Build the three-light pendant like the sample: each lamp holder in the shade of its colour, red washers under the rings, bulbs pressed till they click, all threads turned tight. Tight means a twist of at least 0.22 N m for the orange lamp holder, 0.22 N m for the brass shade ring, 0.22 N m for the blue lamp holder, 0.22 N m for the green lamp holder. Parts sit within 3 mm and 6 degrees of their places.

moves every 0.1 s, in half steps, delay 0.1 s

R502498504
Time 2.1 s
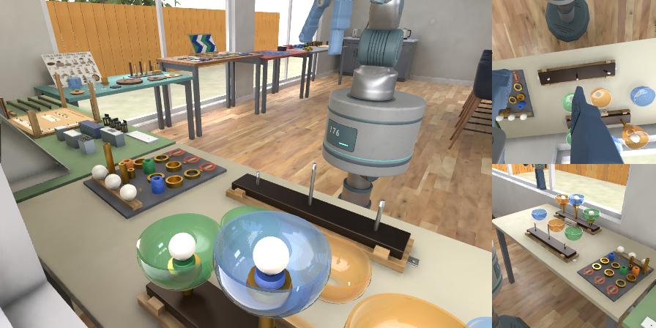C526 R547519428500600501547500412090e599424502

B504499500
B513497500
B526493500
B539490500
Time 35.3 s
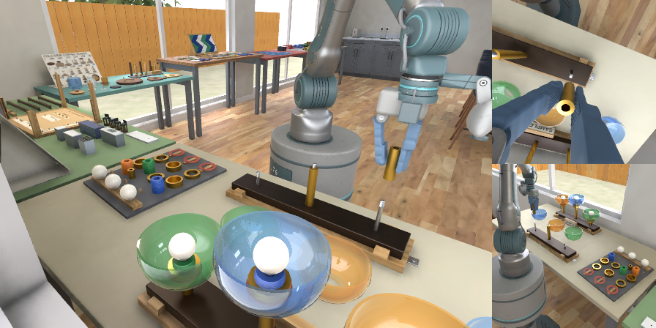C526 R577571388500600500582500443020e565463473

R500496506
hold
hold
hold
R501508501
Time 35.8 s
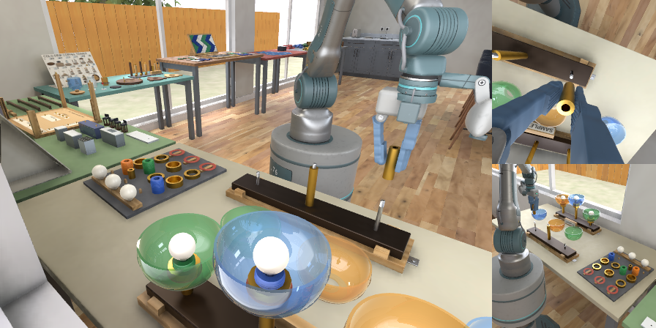C526 R576571389500600500582500443020e565463473

R501520501
R501520501
R501514501
hold
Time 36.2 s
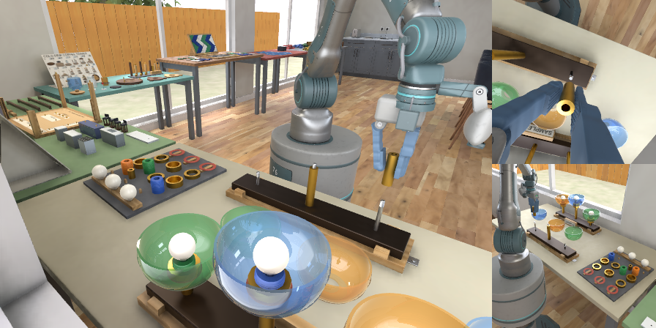C526 R577574388500600500582500443020e566464471

hold
hold
R504514507
R507532513
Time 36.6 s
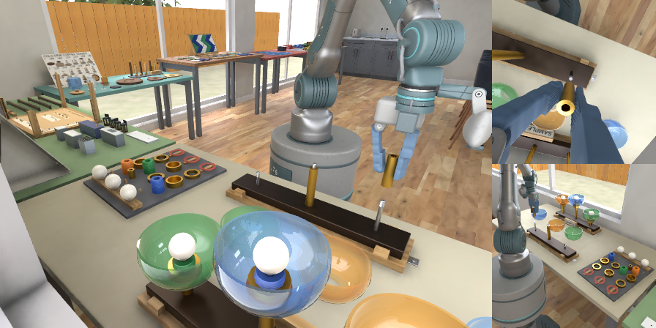C526 R577575388500600500582500443020e566464471

R507540510
R503536506
R502526504
R500514503
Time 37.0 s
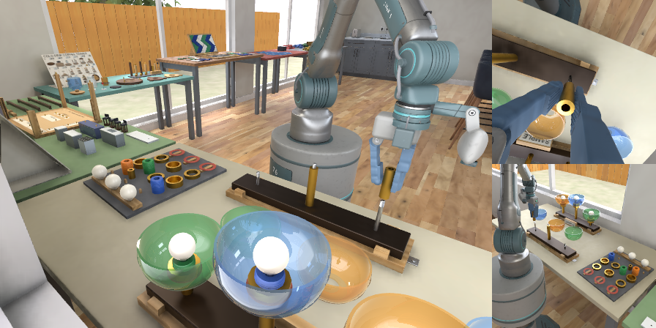C526 R578584390500600500582500443020e566465468

R500508503
R500506503
R502504504
hold
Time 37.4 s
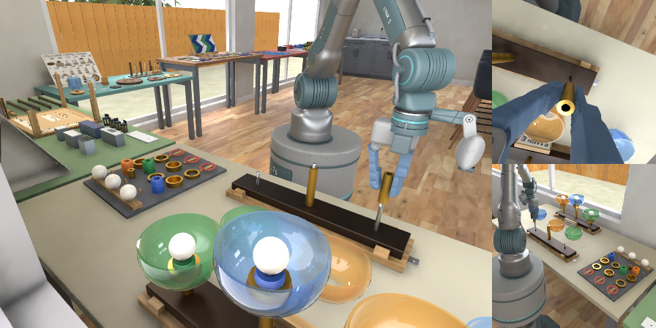C526 R578586390500600500582500443020e567466467

hold
hold
R502520504
R502544504
R503558503
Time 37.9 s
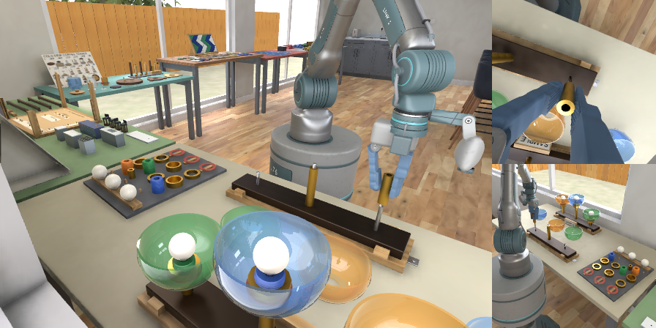C526 R577588390500600499582500443020e567466466

R501560501
R500556503
R502546504
R502528504
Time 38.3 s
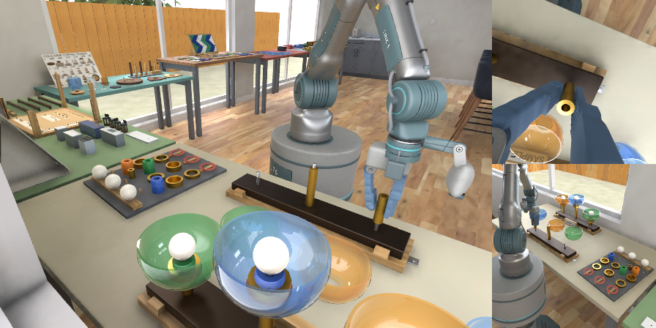C526 R578601390500600500582500443020e568471458

R500514503
R500504503
hold
hold
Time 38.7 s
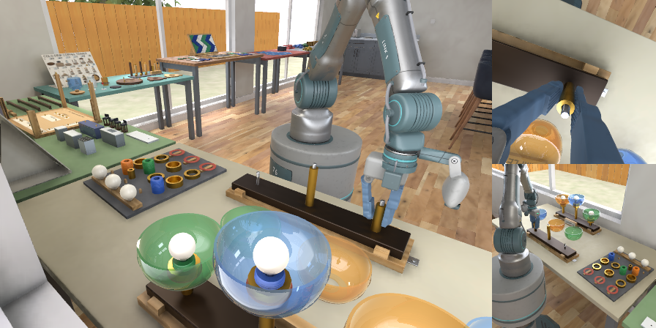C526 R577606390500600500582500443020e568473456

hold
hold
R503498503500500500516
hold
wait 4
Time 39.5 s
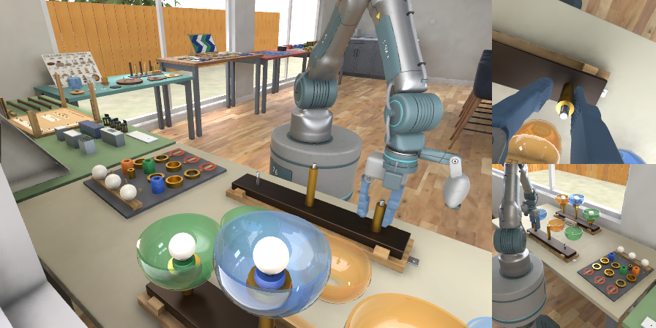C526 R578606390500600500582500443036e568473456

R501484501
R503462500
R503434500
R501410501
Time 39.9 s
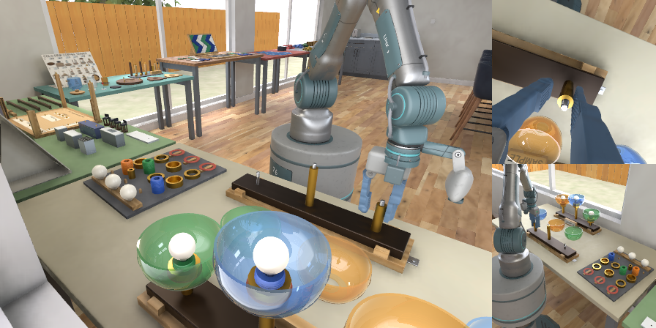C526 R578601390500600500582500443036e568471458

R489402509500496500500
R469412518500492500500
R445432528500492500500
R423456540500490500500
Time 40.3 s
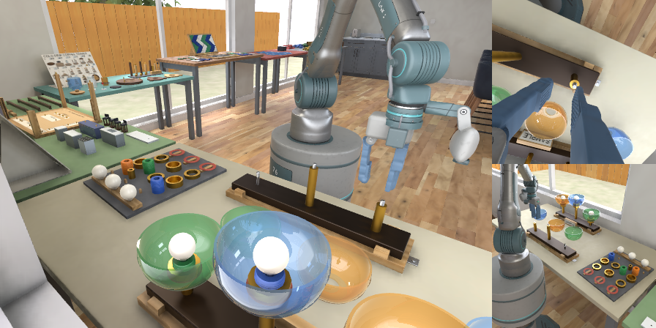C526 R574582392500600500584500446036e565465469

R408474547501488501500
R402486547501486501500
R402496547500486503500
R403502549500486503500
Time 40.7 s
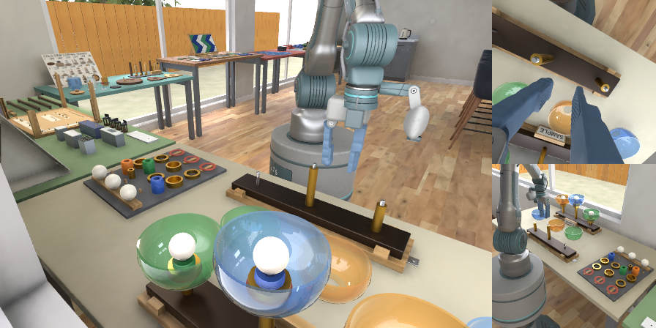C526 R553577401501600500589499454036e559460480

R402504550501484501500
R401508549501484501500
R401510549500484503500
R401512549500484503500
